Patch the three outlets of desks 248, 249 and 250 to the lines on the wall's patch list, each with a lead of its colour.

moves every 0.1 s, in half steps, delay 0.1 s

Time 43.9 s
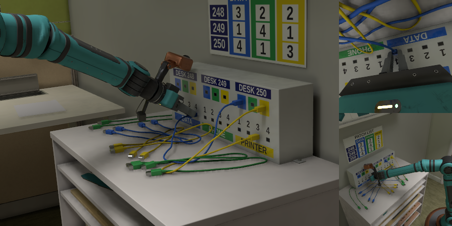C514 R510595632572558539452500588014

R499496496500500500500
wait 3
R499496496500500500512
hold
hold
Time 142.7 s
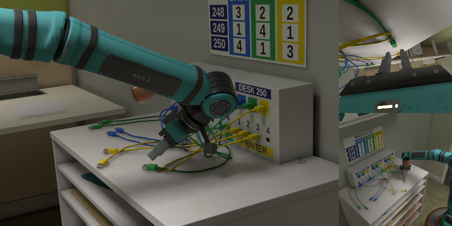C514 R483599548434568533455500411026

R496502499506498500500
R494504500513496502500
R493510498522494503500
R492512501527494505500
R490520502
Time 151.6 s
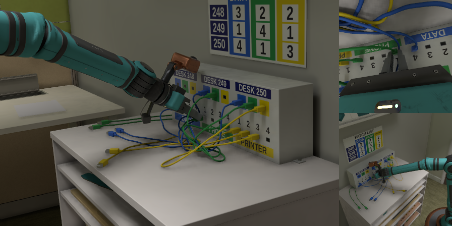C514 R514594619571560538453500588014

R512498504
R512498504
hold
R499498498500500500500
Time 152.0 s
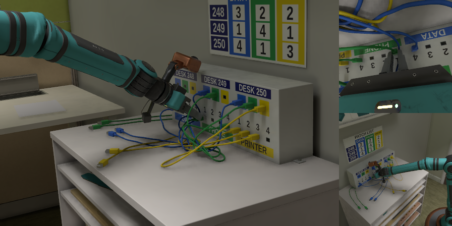C514 R514594620570561538453500588014

R499498498501500497500
hold
hold
hold
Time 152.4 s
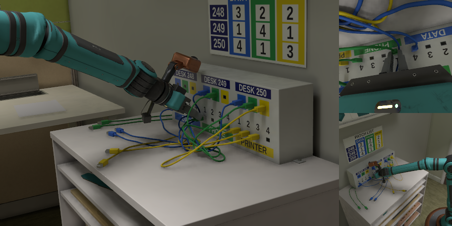C514 R514594620570560538453500588014

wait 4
R496498495
R491496493
R488496491
R489496493
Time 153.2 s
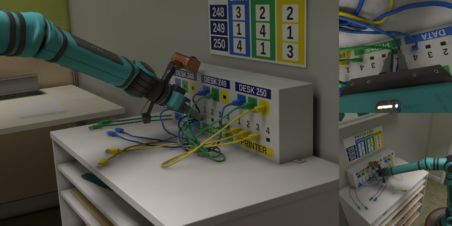C514 R513594619571560538453500588014

R492496495
hold
hold
hold
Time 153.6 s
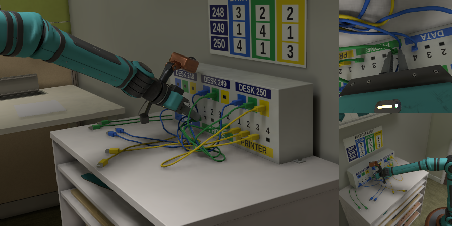C514 R512594618571560538453500588014

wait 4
R500498500501500497500
R503498503
R506500504503500497500
R510500505
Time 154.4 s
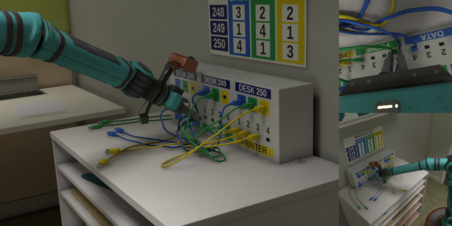C514 R513594619571559538453500588014

R512498504
R513498506
R513498506
hold
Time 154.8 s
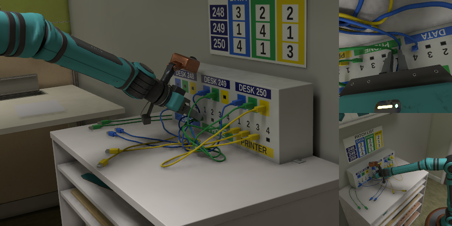C514 R514594620571559538453500588014

hold
R499498498500500500500
hold
hold
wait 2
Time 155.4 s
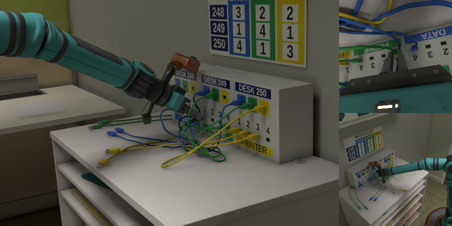C514 R514594620571559538453500588014

hold
R502498499501500497500
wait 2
R502498499500500500500
hold
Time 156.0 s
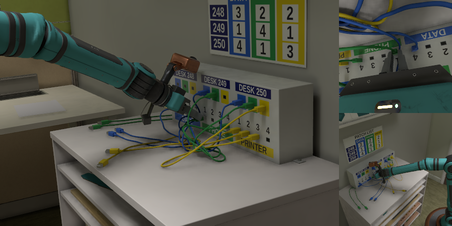C514 R514594620572558539453500588014

hold
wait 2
R499498498
R497496497
hold
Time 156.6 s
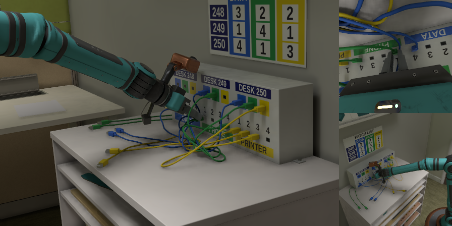C514 R514594619571558539453500588014

hold
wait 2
R503496501
R505496502
R510498505
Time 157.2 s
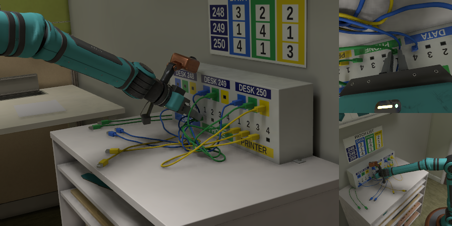C514 R514594619571559538453500588014

R513498506
hold
hold
hold
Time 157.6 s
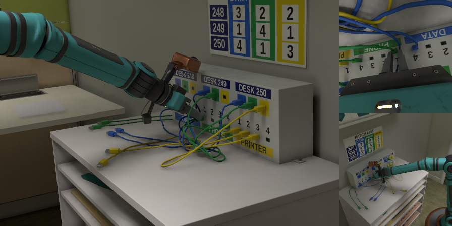C514 R515594620571559538453500588014

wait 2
R508498504
R510498505501500497500
R515498507
R519498510502500495500
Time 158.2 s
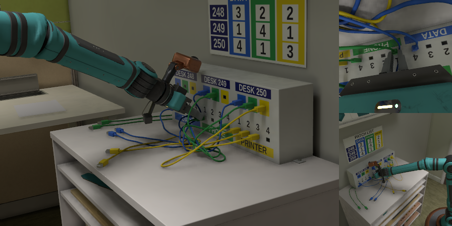C514 R515594620571559538453500588014

R521498512
R524498513
hold
hold
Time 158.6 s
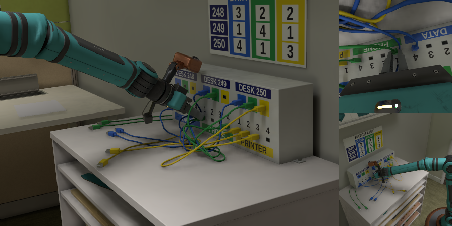C514 R516594620571559538453500588014

hold
R505498502
R499498498501498497500
R497498499
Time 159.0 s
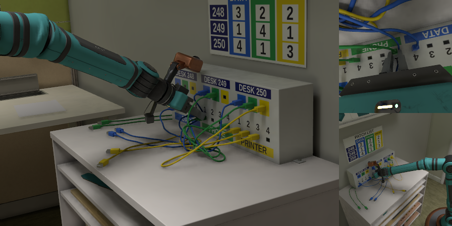C514 R516594621572558538453500588014

hold
hold
R499498498
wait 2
R499498498500500500512
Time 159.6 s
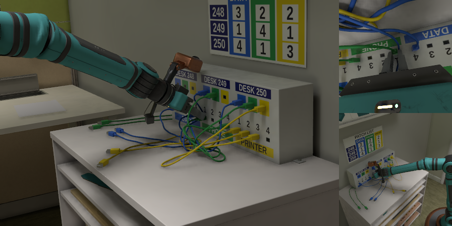C514 R516594621572558538453500588014

hold
hold
hold
R492492495
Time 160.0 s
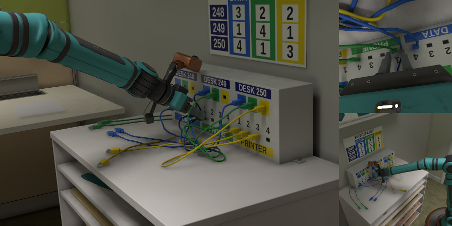C514 R516594621572558538453500588026

R476476487
R453450475
R427422463
R402400452500498500500
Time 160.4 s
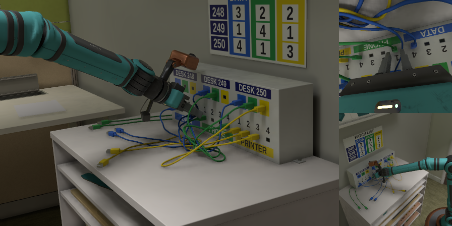C514 R509587617572558538453500588026

R384388448500494500500
R375390454501480502500
R367400463501462502500
R377420478499448503500
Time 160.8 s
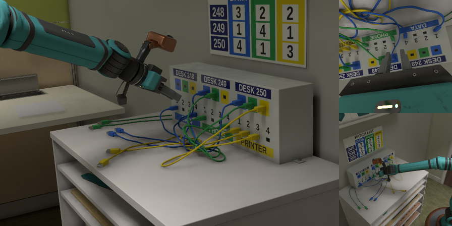C514 R491572611567558546444500583026

R397446492499442503500
R419468506499442503500
R435482513501444502500
R445494520500446500500
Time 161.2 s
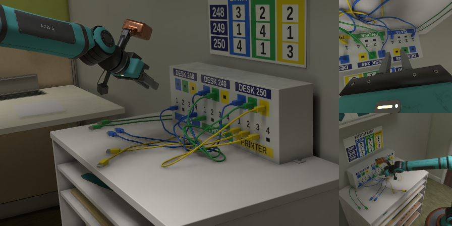C514 R478567612551560562422500563026

R451502522500446500500
R454508527500446500500
R454514531501444502500
R454522538501438502500
